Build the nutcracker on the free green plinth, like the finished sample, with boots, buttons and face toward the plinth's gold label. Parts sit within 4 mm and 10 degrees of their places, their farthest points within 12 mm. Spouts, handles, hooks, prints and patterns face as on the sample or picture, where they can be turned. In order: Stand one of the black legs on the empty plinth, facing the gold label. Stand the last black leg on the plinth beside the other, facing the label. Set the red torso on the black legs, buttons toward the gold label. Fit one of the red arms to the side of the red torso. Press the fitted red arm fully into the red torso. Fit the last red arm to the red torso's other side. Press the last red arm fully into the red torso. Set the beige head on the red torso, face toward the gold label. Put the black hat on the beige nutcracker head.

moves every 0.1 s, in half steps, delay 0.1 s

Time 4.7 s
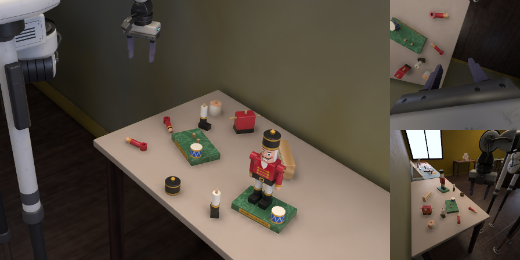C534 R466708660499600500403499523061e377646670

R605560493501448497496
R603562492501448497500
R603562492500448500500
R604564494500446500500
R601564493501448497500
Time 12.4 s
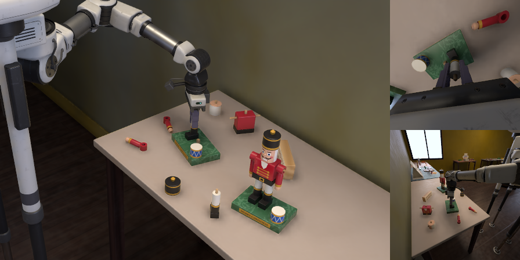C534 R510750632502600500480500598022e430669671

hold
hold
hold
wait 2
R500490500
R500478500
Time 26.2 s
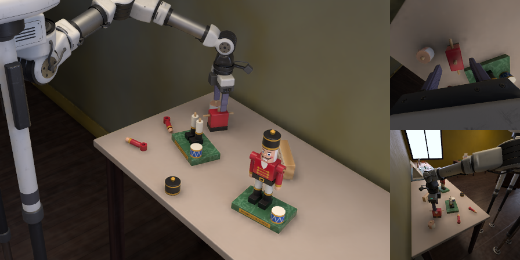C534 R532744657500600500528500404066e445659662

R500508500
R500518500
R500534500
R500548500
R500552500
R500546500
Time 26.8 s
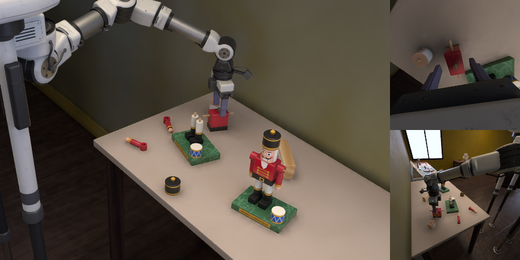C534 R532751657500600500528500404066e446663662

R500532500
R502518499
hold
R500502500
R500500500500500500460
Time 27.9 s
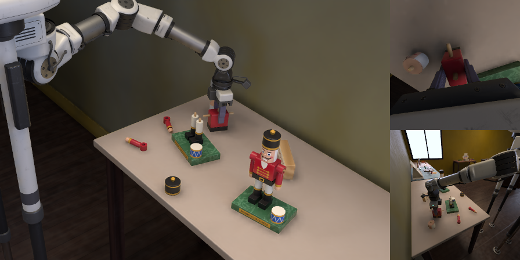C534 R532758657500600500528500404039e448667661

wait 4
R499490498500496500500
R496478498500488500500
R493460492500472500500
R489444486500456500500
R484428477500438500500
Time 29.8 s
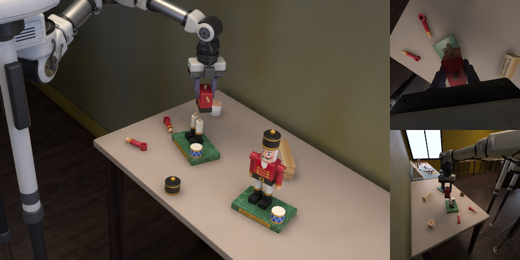C534 R516723632500600500596500527039e433648665

R486514480500470500500
R493508492498484501500
R498502497
R500500500
hold
hold
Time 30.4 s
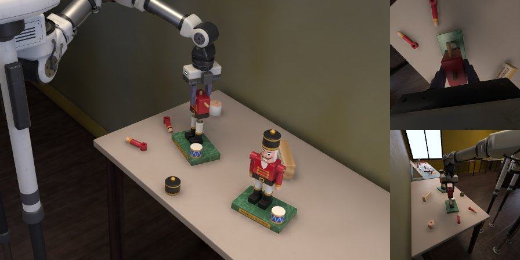C534 R513726628500600500589500545039e433647665

R498500501
R497502502502502499500
R495504503
R495508503
R497510502
R500512500
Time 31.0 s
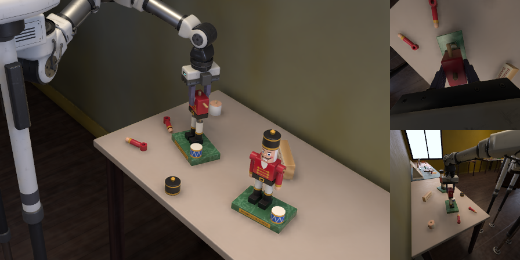C534 R512727629500600500590499544039e432647665

R500512500
R500508500
R500504500
hold
hold
R500512500
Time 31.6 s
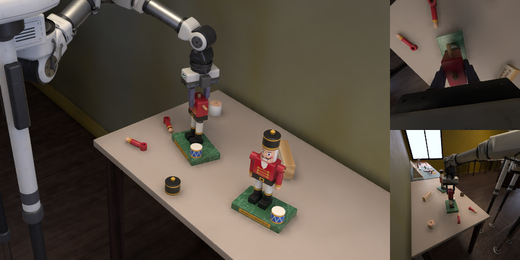C534 R512728629501600500590499544039e432648665

R498522501
R498528501
R498532501
R500530500
hold
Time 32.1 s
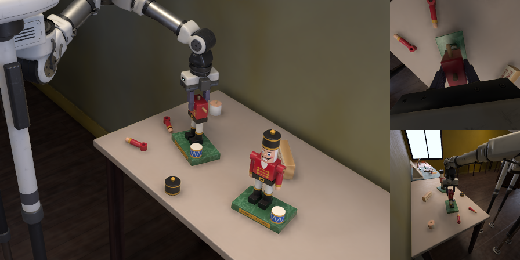C534 R512732629501600500590499544040e433649666

hold
hold
R498508501
R500504500500500500521
R501502502
hold
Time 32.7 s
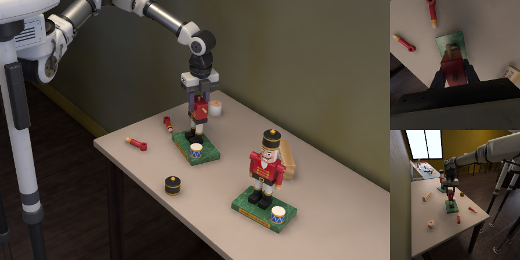C534 R512732629501600500590499544039e433650666

hold
hold
hold
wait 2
R500490500
R499476498500502500500
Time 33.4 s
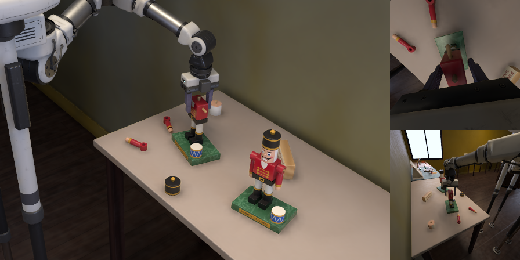C534 R512733629501600500590499544060e433650666

R496458498499510498500
R494444494497520499497e481488504
R487436487493536500500e476514514
R481436476489552497500e472524519
R468450466485566498500e474524518
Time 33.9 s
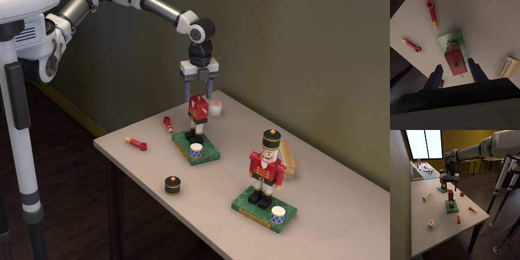C534 R511721627502600498595499530060e429648667

R458466457484574500500e477522516
R451494450483578503500e489534513
R450516451483580506496e500544512
R450534455482580509500e508550509
R449546461483580510500e517556506
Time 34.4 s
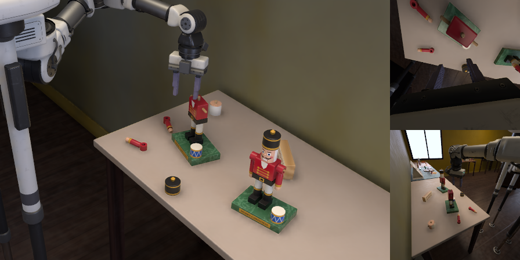C534 R500715616495599484594499465053e425656671

R449556470487580513500
R452560478489580513497
R454564486490580515500
R455566492493580516500
R458568500494580517500
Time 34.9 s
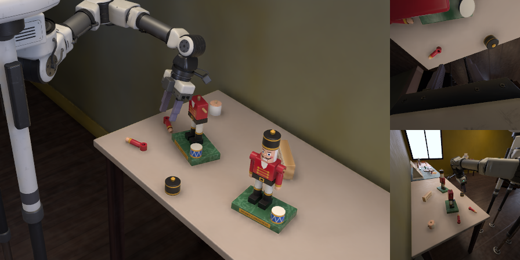C534 R487729609471595485546500411050e431669671

R460566508497580518500e540516481
R462566518500580516500e540494481
R464564526502578515500e535492481
R468560528504568514500e536480478
R473558528504556511500e532484479
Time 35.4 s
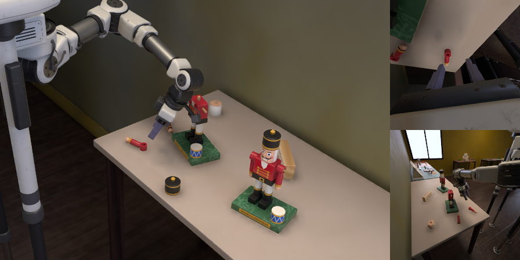C534 R476747612455588512475501403050e441672666

R482538525502538508500
R490526518500522504500
R495512510501510502500
R499504503
hold
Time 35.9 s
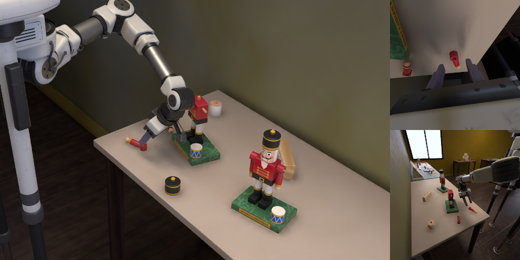C534 R472757618455585529446500416050e445671664

hold
R497510502
R491522505500498500500
R487536510
R484542512499498498500
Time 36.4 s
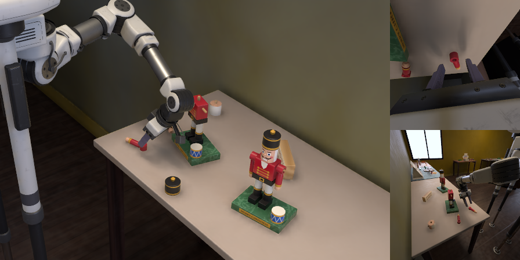C534 R471759618455585529446500416050e444672664

R485534509
R490520506
R495510503
hold
hold
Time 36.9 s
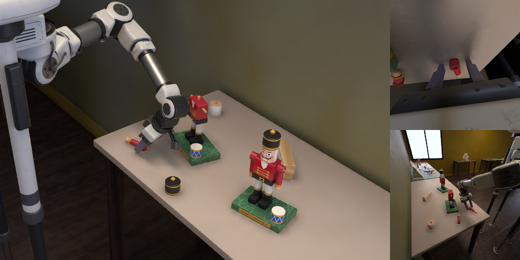C534 R468766620456585528447500415050e442675665

R500498500500500500460
R500498500500500500460
R500500500500500500460
hold
R500500500500500500460
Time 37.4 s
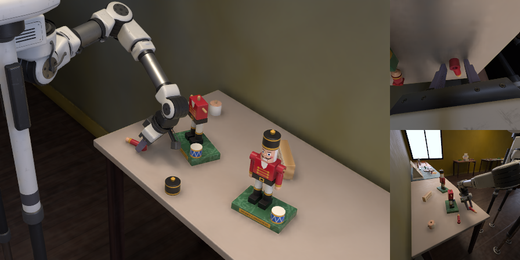C534 R468766620456585528447500415034e442675665

hold
hold
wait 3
R504492502498502497500
R509482507495504491500
R518468515486508480500
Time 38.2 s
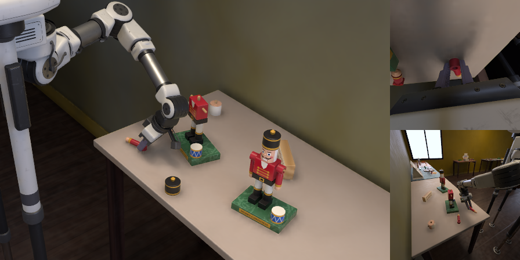C534 R468766621456586528446500416024e442675666

R528454523477512469500
R537440534467518457500
R545432540457522449500
R550428545450524444500e317512538
R553426545446524446500e327546522
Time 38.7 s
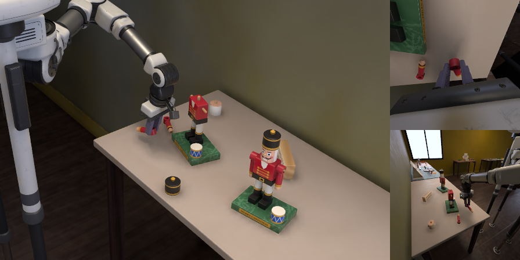C534 R476753627488599509435499424024e416666675

R554426547445524447500
R557428548444524450500
R560434546441526452500
R564444541438526455500
R565464531441524463500
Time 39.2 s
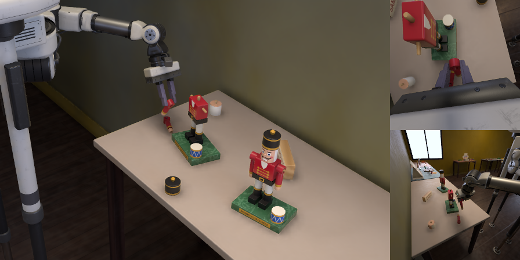C534 R490733640529586459419499441024e384685677

R560482518449520470500
R544496506463514480500
R529504501477508488500
R513504499488504496500
R503502498496502498500
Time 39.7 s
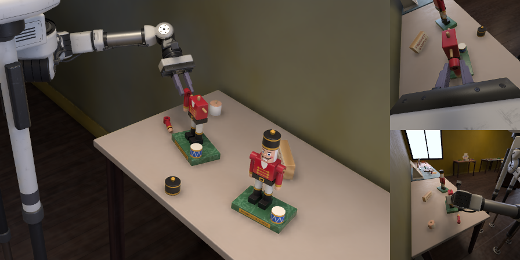C534 R503728645537554425411499455024e393706673

hold
hold
R502500499
R505500497
R506500494
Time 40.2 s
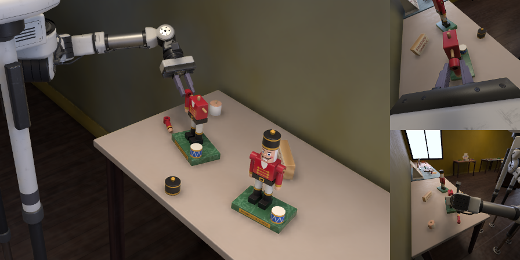C534 R504728645537553424410499456024e393707673

R507498491
R507498489
R507500489
R505500490
R504498491
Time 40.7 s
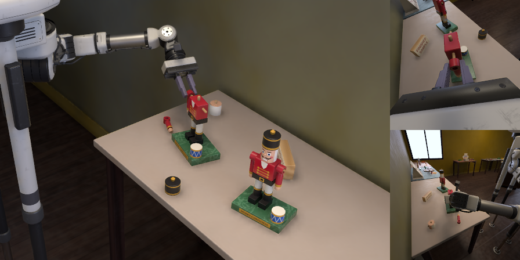C534 R506728642537553424410499456024e395707673

R502498492
hold
R499500503
R498502508
R496504509
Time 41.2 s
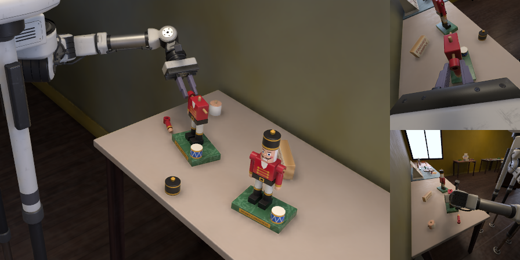C534 R506728641537553424410499456024e395707673

R495502508
hold
hold
hold
R501500502500500500518
hold
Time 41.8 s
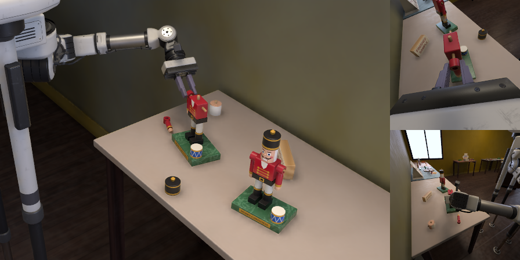C534 R505728643537553424410499456024e395707673

hold
hold
hold
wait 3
R495496508500502500500
R490490515503504501506
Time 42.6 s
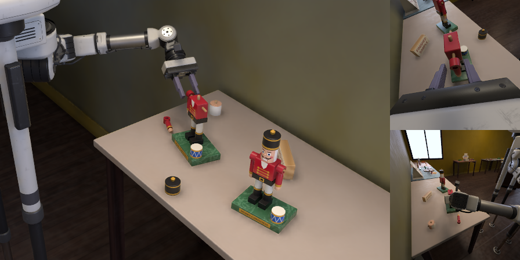C534 R505728643537553424410499456042e395707673

R486482523508510502500
R483476526515520502519
R484472524525532503500
R488472514534544503516
R493472504540552497500
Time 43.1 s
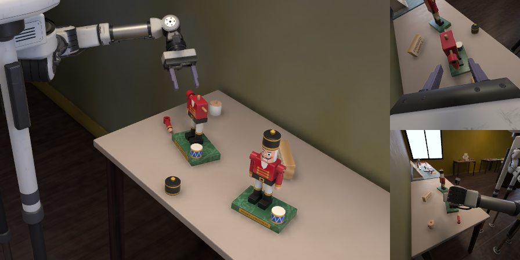C534 R502723648526561425405502469061e399699675

R499474494543556490516
R504478488544558483500
R509482483540560478509
R513488478536560474500
R516492476533562469500
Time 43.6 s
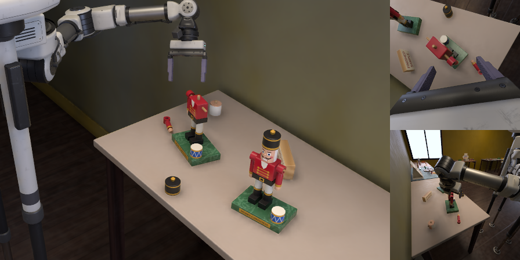C534 R502717647501585448404515522099e412683676

R518500475527562463500
R518508475523562461500
R515514479517558462500
R513516483510550466500
R509514488505536474500
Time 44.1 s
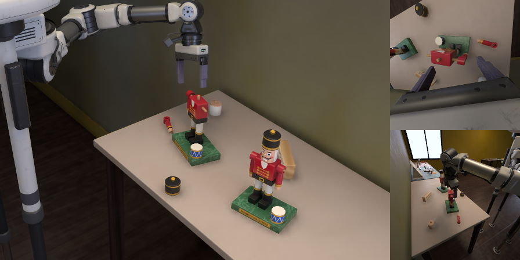C534 R506718640508594468439530573099e415682676

R505510492502524485500
R502506496500512493500
hold
hold
hold
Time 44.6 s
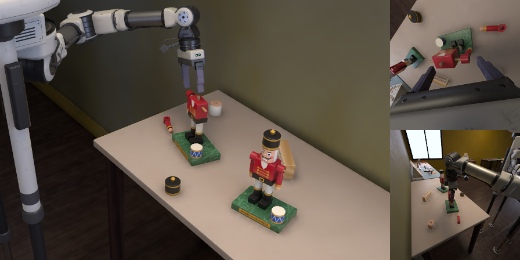C534 R508720638514594468459535585099e413686676

R499500498507498503493
R499504494515498505500
R501512490516500507500
R503520489513500506500
R502522492
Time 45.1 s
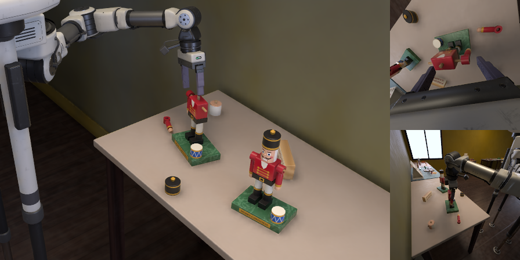C534 R507721637511596476458527587099e416683676

R501520495
R501512497500500500500
R502506499503500501482
R502506499
R500508500503500501495
